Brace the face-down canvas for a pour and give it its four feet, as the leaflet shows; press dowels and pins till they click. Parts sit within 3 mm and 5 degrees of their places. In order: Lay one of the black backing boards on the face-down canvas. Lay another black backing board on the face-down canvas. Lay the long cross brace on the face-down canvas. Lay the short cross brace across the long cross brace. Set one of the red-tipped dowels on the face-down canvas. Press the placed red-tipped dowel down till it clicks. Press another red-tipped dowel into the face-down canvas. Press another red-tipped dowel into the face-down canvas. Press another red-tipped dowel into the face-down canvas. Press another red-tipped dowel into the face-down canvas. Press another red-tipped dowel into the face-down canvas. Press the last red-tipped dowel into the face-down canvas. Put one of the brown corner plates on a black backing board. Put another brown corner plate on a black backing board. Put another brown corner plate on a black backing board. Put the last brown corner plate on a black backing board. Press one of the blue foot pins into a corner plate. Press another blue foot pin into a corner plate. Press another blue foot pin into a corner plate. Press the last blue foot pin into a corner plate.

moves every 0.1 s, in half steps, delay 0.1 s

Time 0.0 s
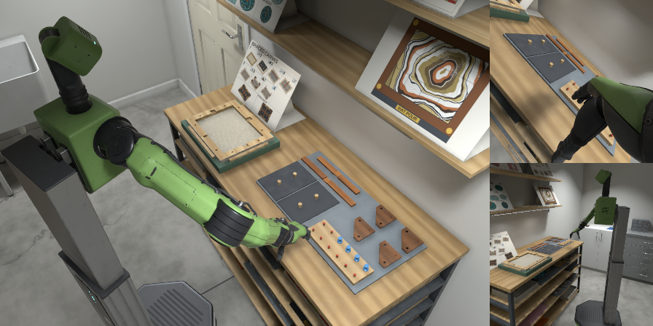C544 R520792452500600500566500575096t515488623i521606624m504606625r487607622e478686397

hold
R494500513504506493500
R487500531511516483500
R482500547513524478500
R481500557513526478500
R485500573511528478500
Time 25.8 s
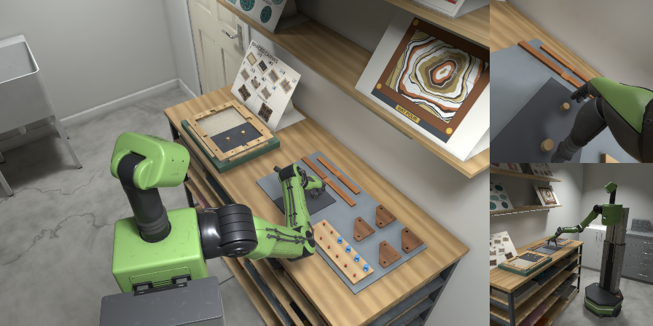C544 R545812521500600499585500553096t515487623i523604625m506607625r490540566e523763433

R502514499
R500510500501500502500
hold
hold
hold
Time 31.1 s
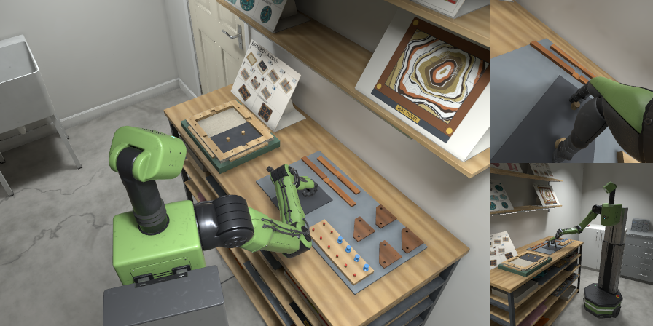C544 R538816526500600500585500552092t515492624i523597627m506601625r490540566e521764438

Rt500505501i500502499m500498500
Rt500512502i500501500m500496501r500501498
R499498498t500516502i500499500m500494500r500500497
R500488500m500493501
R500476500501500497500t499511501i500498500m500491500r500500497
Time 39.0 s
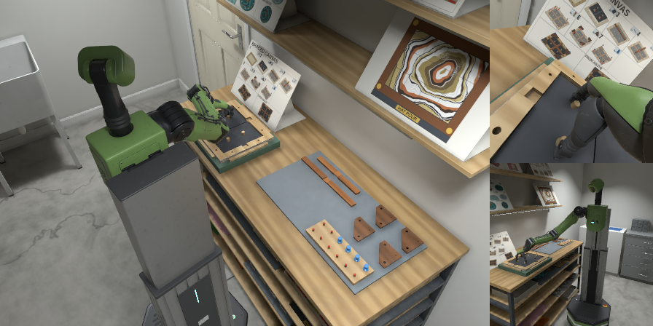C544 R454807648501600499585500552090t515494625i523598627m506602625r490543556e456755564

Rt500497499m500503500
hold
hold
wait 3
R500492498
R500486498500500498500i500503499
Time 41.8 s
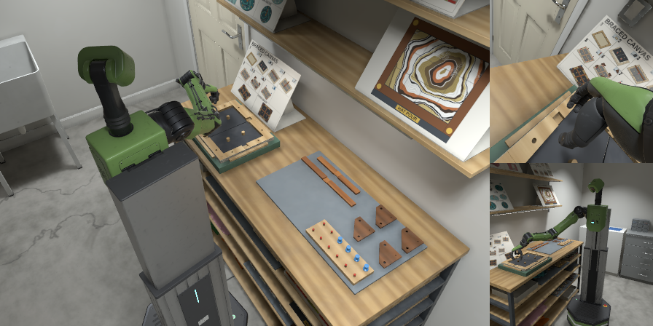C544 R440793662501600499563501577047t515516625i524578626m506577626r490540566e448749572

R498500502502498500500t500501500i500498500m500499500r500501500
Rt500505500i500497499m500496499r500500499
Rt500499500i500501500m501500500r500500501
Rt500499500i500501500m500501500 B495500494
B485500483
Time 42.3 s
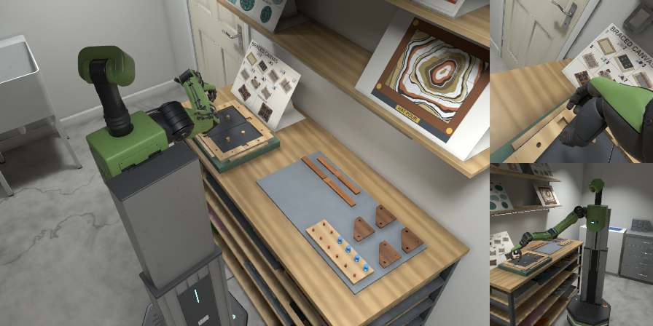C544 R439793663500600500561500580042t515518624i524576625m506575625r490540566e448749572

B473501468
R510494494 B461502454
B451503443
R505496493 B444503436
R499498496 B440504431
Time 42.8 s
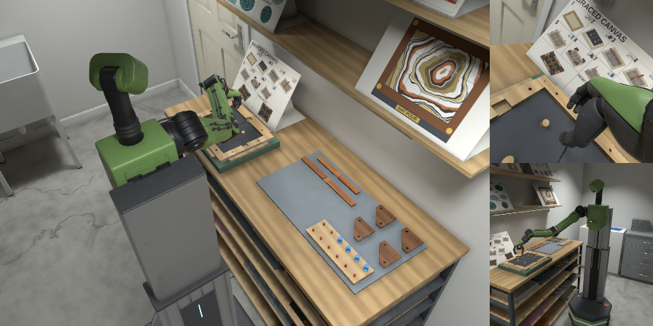C544 R482793640501600500573500569044t515517624i524577625m506576625r490541566e479749545

B437504428
R499498498500502500500 B436504428
B439504432
B444504436
B453503447
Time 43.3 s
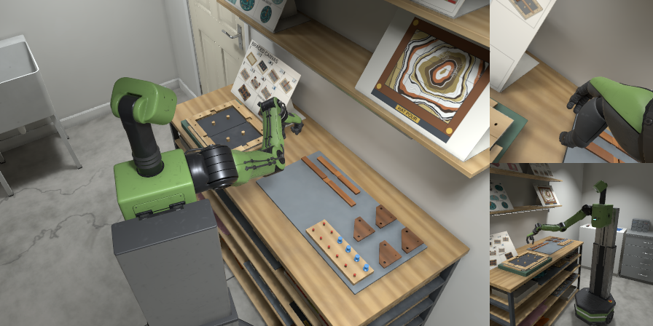C544 R539793591500600500588500548044t515517624i524577625m506576625r490541566e509749504

R494500505 B462502458
B472501471
R496502505 B485501484
R496502505500498500500
hold
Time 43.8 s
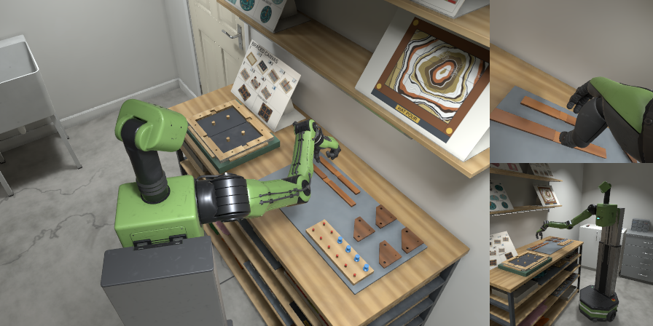C544 R565792555500600500594500535044t515517624i524577625m506576625r490541566e524749474

hold
hold
R501496494500500500500
hold
hold
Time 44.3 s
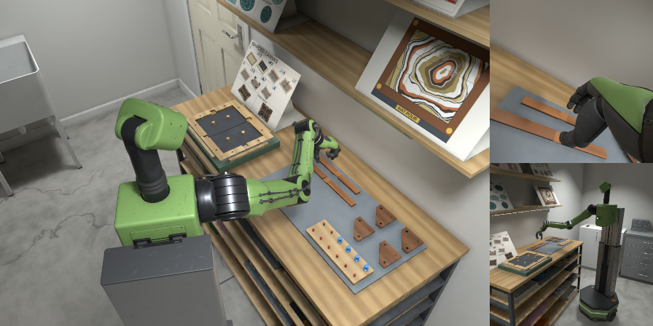C544 R565792556500600500593500536044t515517624i524577625m506576625r490541566e524749474

hold
R497510502497488495500
R496524500495476492500
R498546501497478495500
R500564504500488500500
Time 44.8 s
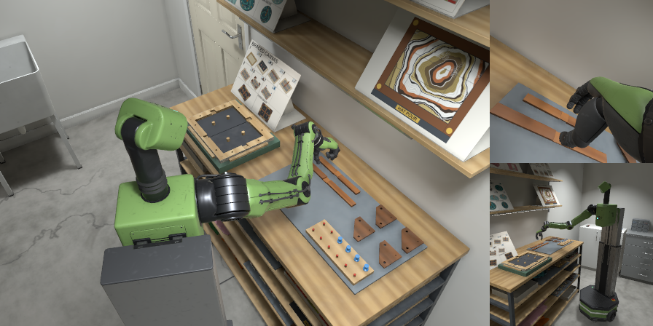C544 R564796556504600498589498546044t515517624i524577625m506576625r490541566e523751473

R500568504502494503500
R501562502502498503500
R499550498502498503500
R498536497
R498526497501500502500
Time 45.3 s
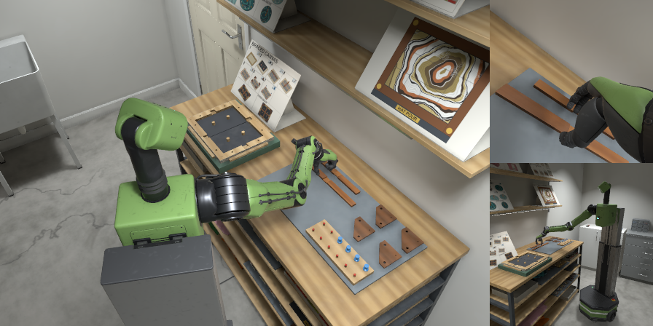C544 R564812557501600499586500550044t515517624i524577625m506576625r490541566e520752474

R499520498501500502500
R499514498
R499510498
hold
R500502500
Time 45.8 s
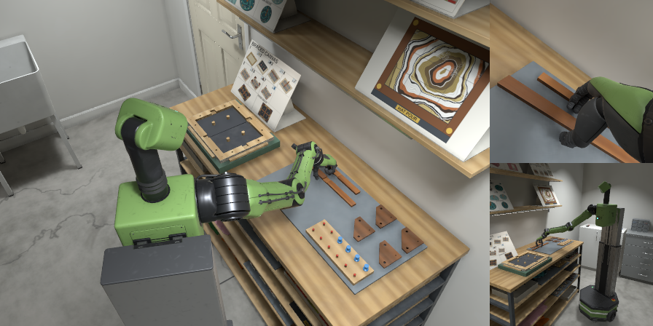C544 R564817556500600499586500551044t515517624i524577625m506576625r490541566e519753475

R500502500500500500500
hold
Rt500504500i500496500m500496500
Rt500505500i500495500m500495500
hold
Rt500504500i500495500m500495500
Ri500495500m500495500
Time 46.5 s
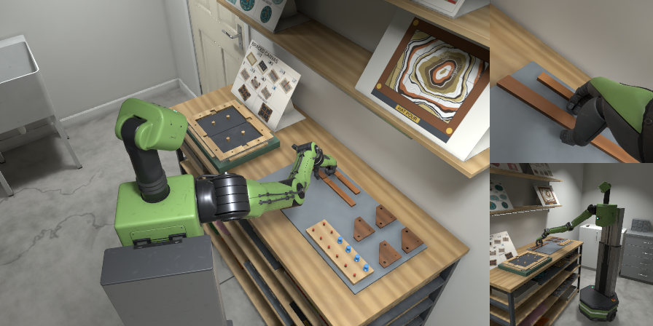C544 R564817556500600500586500551036t515522624i524574626m506572625r490541566e519752475

Rt500503500i500494500
Rt500503500i500494499m500495500
Rt500503500i500493499m500495500
Rt500503500i500493499
Rt500503500i500495500
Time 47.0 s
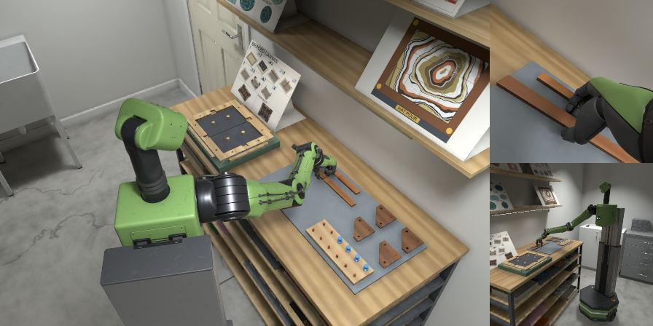C544 R565817556500600500586500551027t515525624i524569625m506565625r490541566e519753475

Rt500504500i500496500m500501500
Rt500504500i500496500
Rt500501500i500495500
Rt501505499i499498499m500497499r500500499
Rt501512497i499496498m500494498r500500497
Rt502517495i498494497m500492497
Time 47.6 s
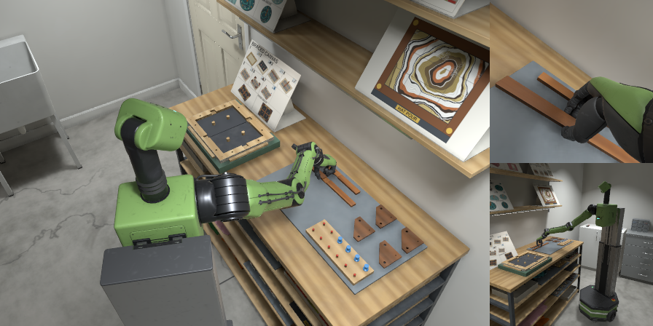C544 R564817556500600500586500551022t515526625i524563626m506564625r490541566e519752475

R500500500i499494498r500500497
R501488502i499494499r500500497
R501476502501500497500m500493498
R500460500500500496500i499492498r500500497
R500448496500504496500t501514496r500500497
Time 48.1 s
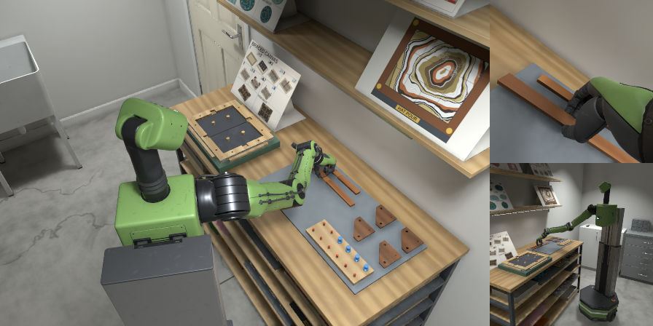C544 R564814556501600499586499551019t515529624i524563625m506563625r490541561e520753473

R503446486499512498500
R505454475498522501500m499492497r500501497
R507464470498530504500
R508472464499534506500
R506478461499536503500r500501499
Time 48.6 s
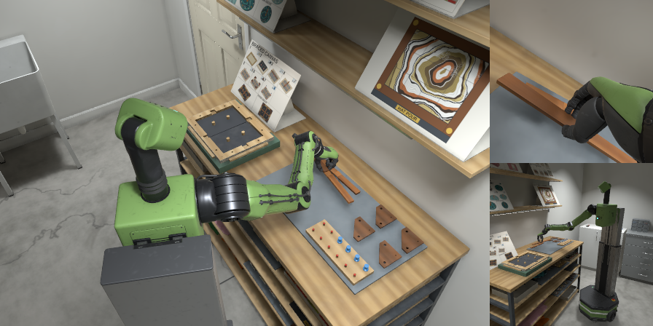C544 R565802552501600498593499537019t515529624i524563625m506563625r490542557e524753470

R505478459501536502500
R505476459500536500500
R503476457500536500500
R502474458500536500500
R503474460501534497500
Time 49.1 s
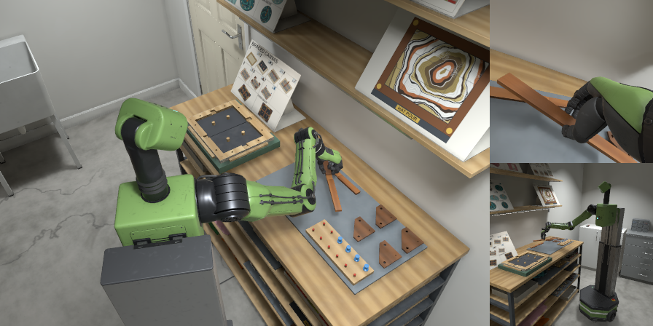C544 R566796541499600499600501503019t515529624i524563625m506563625r490542556e527752467

R503484475501520497500
hold
R499500498498502501500
hold
hold
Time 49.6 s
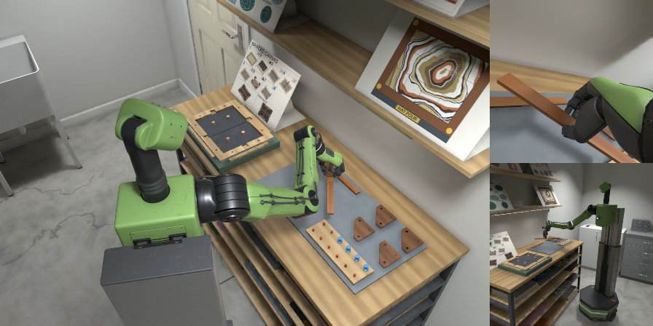C544 R567793535501600500599499486019t515529624i524563625m506563625r490542556e529752465

B501500501
R500498500 B507500507
B518500518
B532501527
R494504510 B544501533
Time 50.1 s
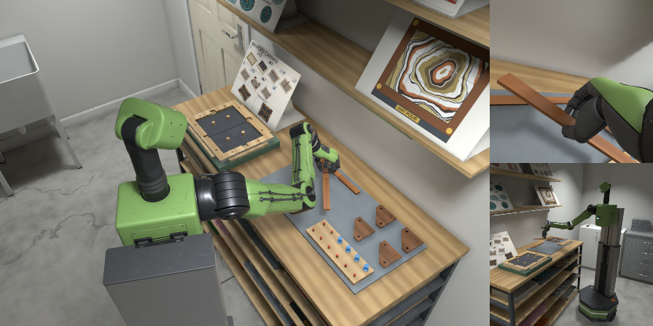C544 R561792543500600500600500490019t515529624i524563625m506563625r490542556e526752473

B553501540
B558501548
R497498499 B560502553
R497498499500498500500 B559502554
R496498499 B555501549
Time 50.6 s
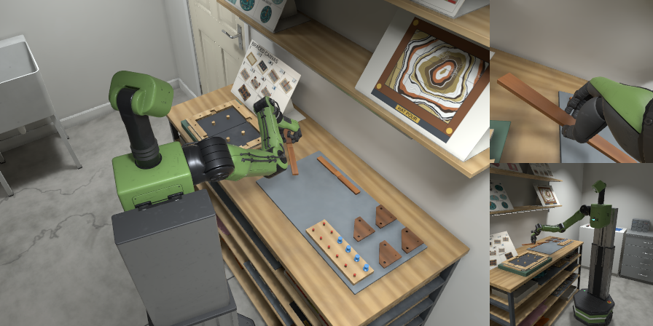C544 R521793598500600500599500511019t515529624i524563625m506563625r490542556e499752525

B548501543
B538500536
R503496495 B525499524
R505496493 B512499512
R507496493 B503499512
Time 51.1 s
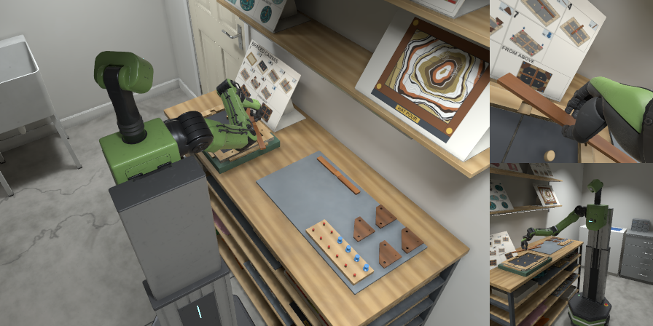C544 R490793628501600499597499525019t515529624i524563625m506563625r490542556e482752549

B499499525
R498498500 B499499543
R490500504500500500500t500514496m500492496r500501499 B500499554
B500499556
B500499549
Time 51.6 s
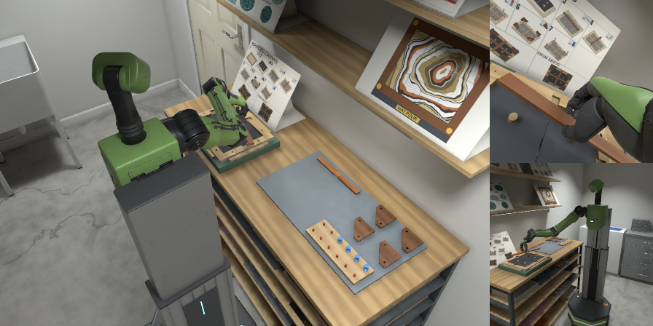C544 R467793636500600500593500537019t515529624i524563625m506563625r490543556e467752557

B500499534
B499499514
R504500500
hold
hold
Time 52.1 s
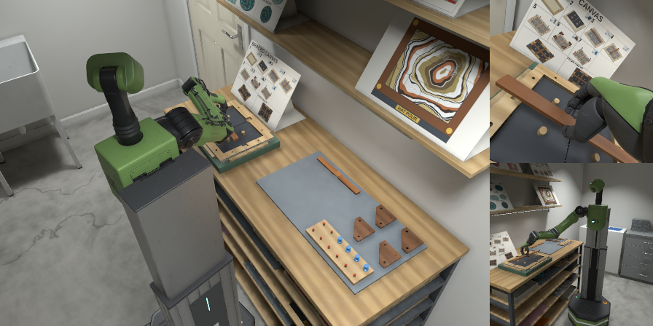C544 R453793639501600500589499545019t515528624i524562625m506563625r490543555e461752560

hold
R498498500
hold
hold
R522514496500492494500 B500500500
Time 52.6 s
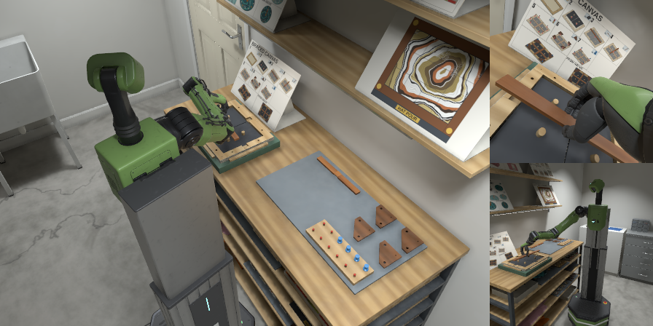C544 R453793639501600500590500545019t515528624i524562625m506563625r490543555e461752560

R542528495500484488500
R536536497500488492500
R518534498498494498500
R504522498
R498508498
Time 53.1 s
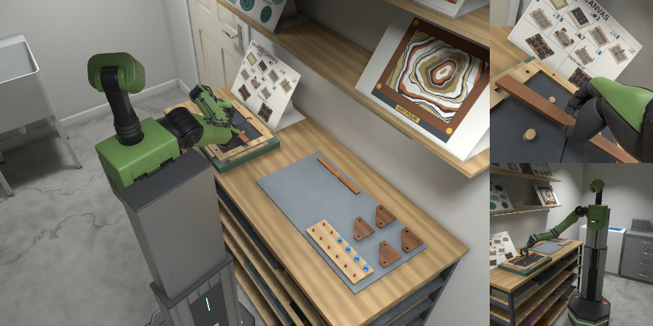C544 R461801638506600499585495552019t515528624i524562625m507563625r490543555e465754557

hold
hold
R500506500500504502500
R498514500500506504500
R496516500500504504500
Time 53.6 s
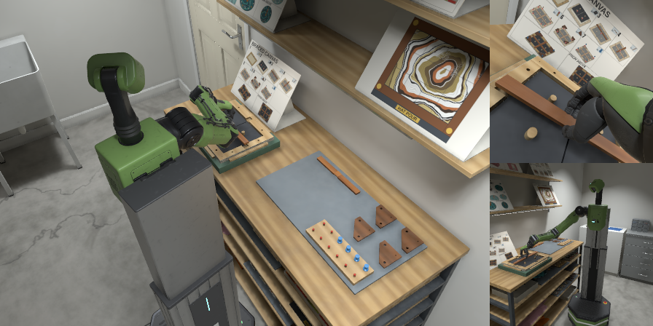C544 R460803638505600499587496550019t515528624i524562625m507563625r490543555e465754557

R498514500500502502500
R500510500
R500506500t502514497i499493498
R502502500
R502502502
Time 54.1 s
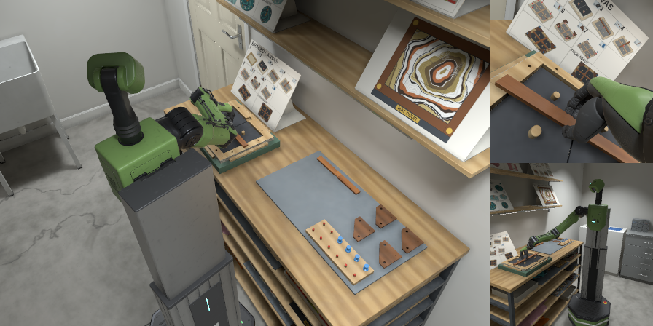C544 R460805638504600499587497549019t515528624i524562625m506562625r490543555e464754557

R506502504
hold
hold
R498500498
hold
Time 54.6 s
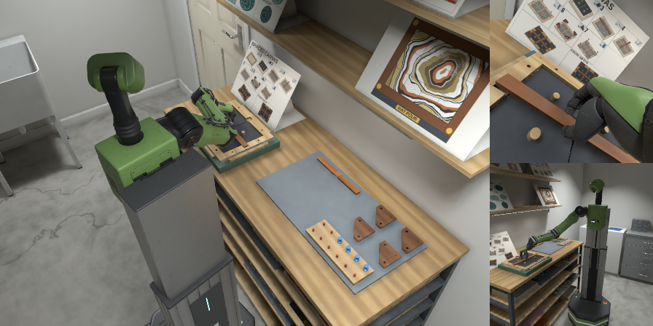C544 R461805639504600499587497549019t515528624i524562625m506562625r490543555e464754557

R496502498
hold
hold
R500500500
R502502500
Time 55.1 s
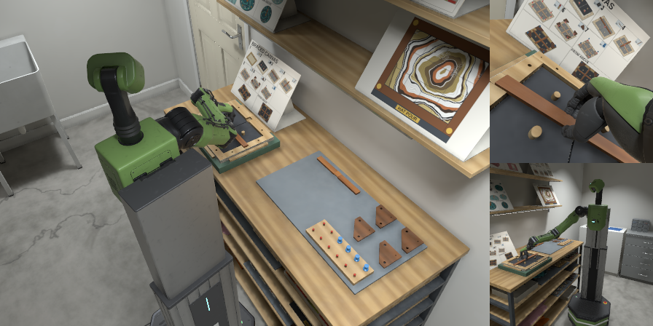C544 R460806639503600499587498549019t515528624i524562625m507562625r490543555e464755557

hold
hold
R500502500
R500504500498500500500
R498504500
R498504500
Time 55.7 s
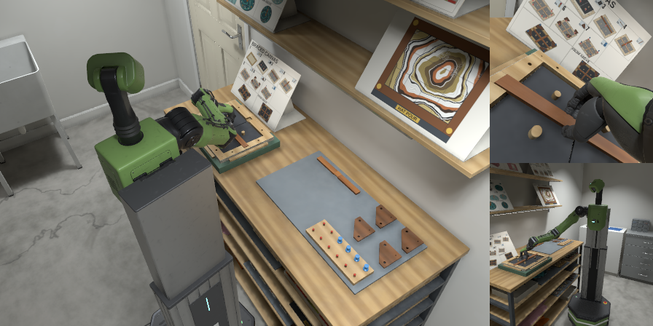C544 R460807639503600498587498549019t515528625i524562625m507562625r490543555e463755557

hold
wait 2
Rt501508498i500497499m499496499
R500500500t501500500i500499500m500499500
Rt500498500i500502500m500501500
Rt500497500i500503500m500503500
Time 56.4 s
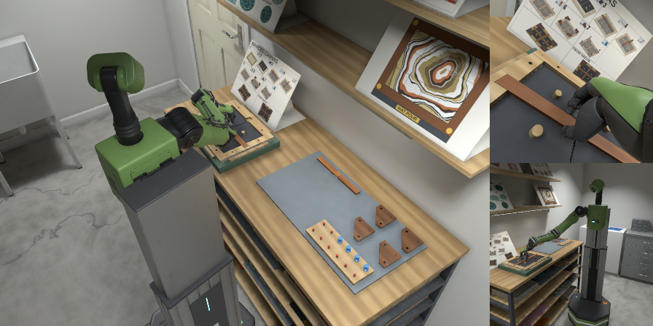C544 R460807639503600498587498549020t515527625i524562625m506563625r490543555e463755557

Rt500497500i500504500m500504500
Rt500493500i500509500m500508500r500499503
Rt500492500i500511500m500511500r500499505
Rr500499505
Rr500499505
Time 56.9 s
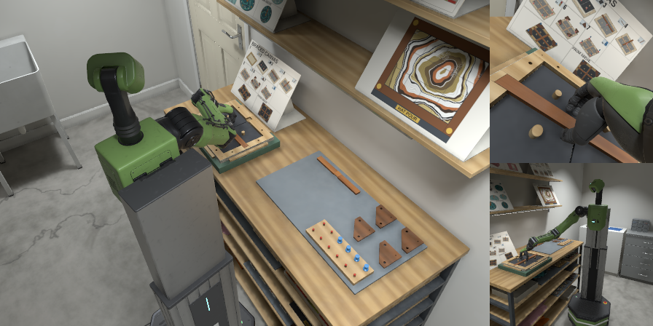C544 R460807639503600498587498549039t515519625i524574625m506573625r490542559e463755557

Rm500502500r500499505
Rr500499504
Rr500499503
R500496500
R500488500i499501500
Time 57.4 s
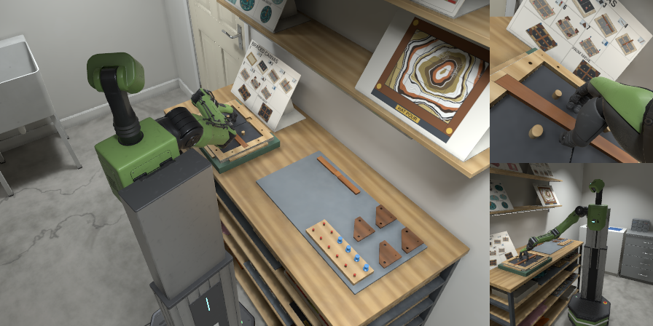C544 R460807639503600498587498549045t515516625i524576625m506577625r490541565e463755557

R498484500
R498486500
R500492500
R500496500500500500500
hold
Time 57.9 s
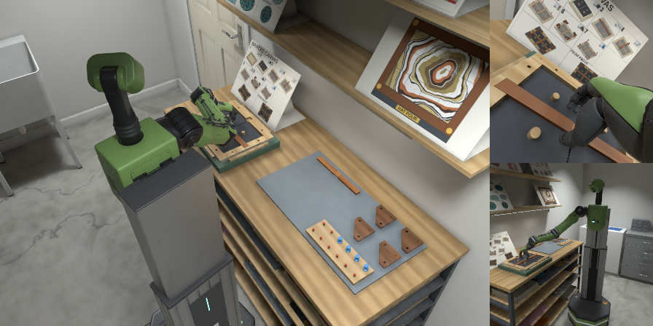C544 R460804639504600498587498549045t515516625i523577625m506577625r490541566e463754557

hold
R500490498
R500480500500500498500
R496472504500498498500
R490468510500494500500
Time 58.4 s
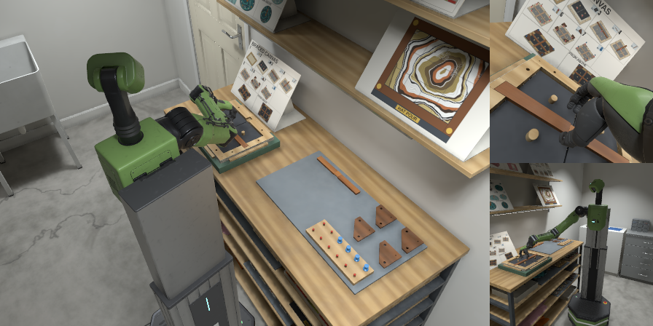C544 R460801639505600498587497549045t515516625i523577625m506577625r490541566e464754557

R478476524498484502500
R465486537498474504500
R457490543498470506500
R453490543500470506500
R453490543502468504500
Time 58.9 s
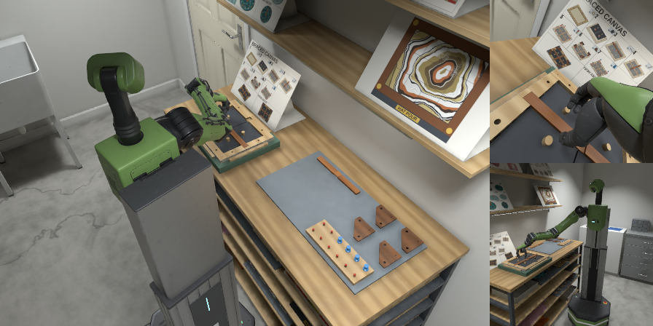C544 R451796648502600497574500568045t515516625i523577625m506577625r490541566e457750562

R453488541502468504500
R453484541504470502500
R455484539504472502500
R474490523502482500500
R490496508502494500500
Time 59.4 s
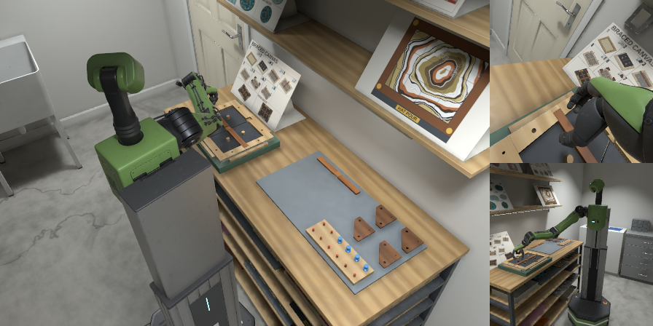C544 R440793659501600499554500584045t515516625i523577625m506577625r490541566e449747567

hold
hold
B499500499
B493500493
B482500480
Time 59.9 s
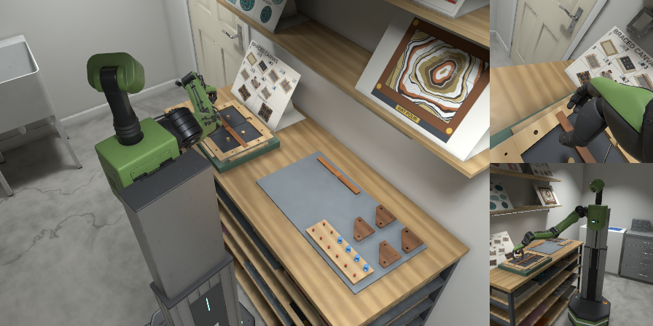C544 R440793658500600500554500584045t515516625i523577625m506577625r490541566e450747566

R506498496 B469501465
B458502452
R510494494 B449503443
B442503437
B438504434
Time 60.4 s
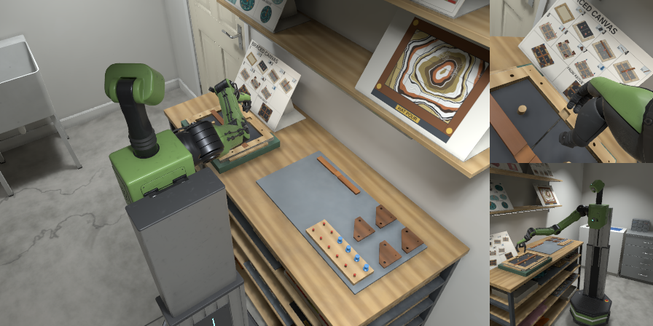C544 R487793635501600500567500574045t515516625i523577625m506577625r490541566e476747546

R497498496 B437504432
B440504435
B445503441
B452503449
R493500505 B462502460
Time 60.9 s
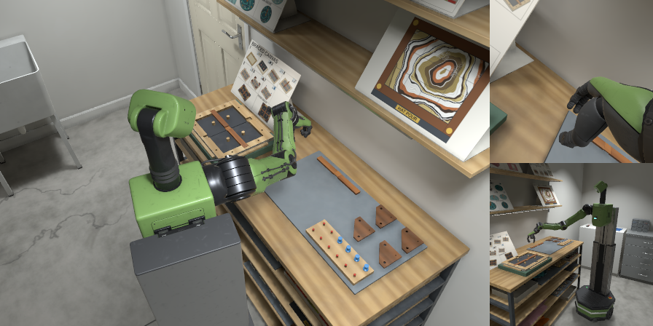C544 R550792582500600500584500554045t515516625i523577625m506577625r490541566e520747494

B474501473
R494502505 B487501487
B497501490
B500501480
R501502502 B500501462
